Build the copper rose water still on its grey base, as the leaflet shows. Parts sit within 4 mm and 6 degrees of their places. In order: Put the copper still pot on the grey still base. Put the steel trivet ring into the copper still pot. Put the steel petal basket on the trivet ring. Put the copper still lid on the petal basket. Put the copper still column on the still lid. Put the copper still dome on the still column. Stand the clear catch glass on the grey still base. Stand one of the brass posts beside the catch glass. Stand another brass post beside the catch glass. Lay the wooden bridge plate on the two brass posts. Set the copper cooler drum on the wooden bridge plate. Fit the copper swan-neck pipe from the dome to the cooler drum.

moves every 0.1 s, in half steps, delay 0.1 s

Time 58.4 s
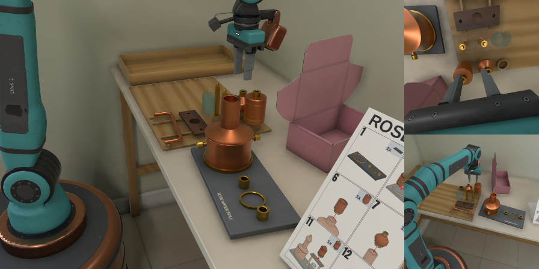C530 R527595496500600500455500589040

R508558552
R503538525503504499500
R500516511503502499500
hold
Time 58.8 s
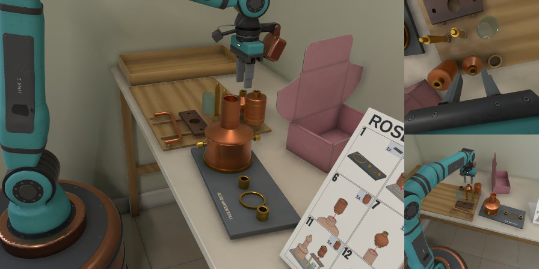C530 R530606509500600499463500593040

hold
R498498499
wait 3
R499496497
hold
hold
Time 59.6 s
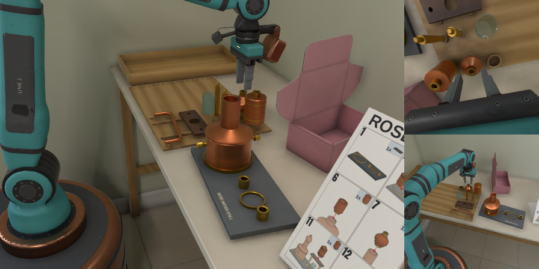C530 R530607510500600500463500593040

R498498499
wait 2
R498512499
R498526499
R498538499
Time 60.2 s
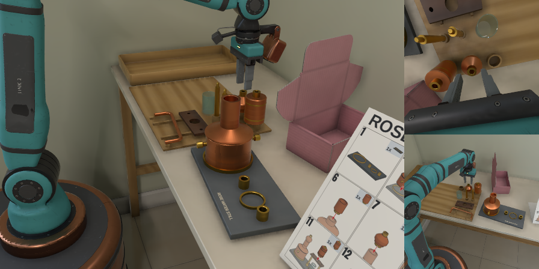C530 R530608509500600500463500593040

R498538499
R499526502
R499514502
hold
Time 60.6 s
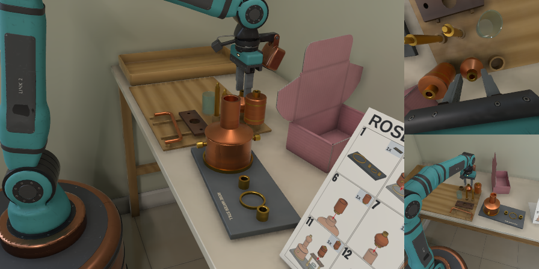C530 R530613509500600500463500593040

R498500499500500500460
hold
hold
hold
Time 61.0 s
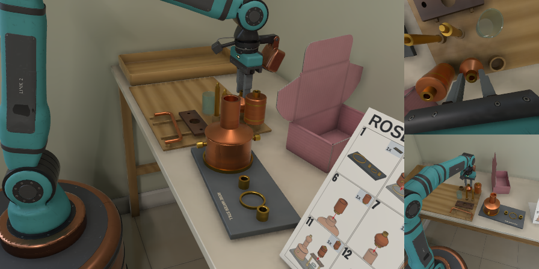C530 R530614509500600500463500593022

R498494499
R498474499
R498452499
R498434499
